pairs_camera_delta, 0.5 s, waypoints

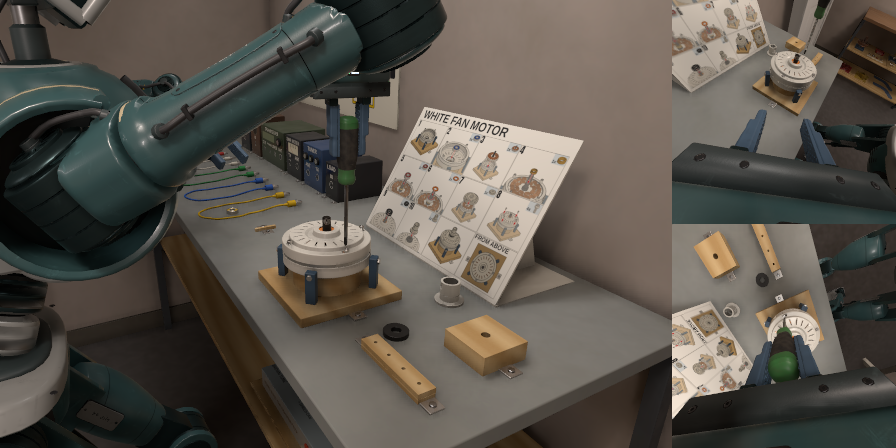R 17 -114 748, 0 93 36, -95 11 -28, 29. L -207 -128 999, 65 70 -29, -62 28 -73, 48. Base. Camera 436, 0 -93 -36

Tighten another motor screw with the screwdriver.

R: position x=+1 y=+1 z=+3 rotation rx=-0.1 ry=-63.1 rz=-24.6 grip=-27 | L: position x=+0 y=+0 z=+0 | base forward=+0 left=+0 turn_left=+0.0
